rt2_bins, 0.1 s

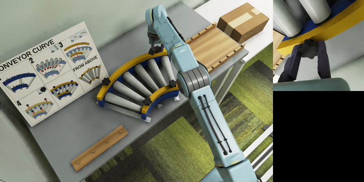R 740 -207 111, 0 0 -100, 61 80 0, 31. Base. Camera 194 335 993, 40 -32 -86, -62 -78 0

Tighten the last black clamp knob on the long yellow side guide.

0 128 128 128 128 128 128 255 128 128 128
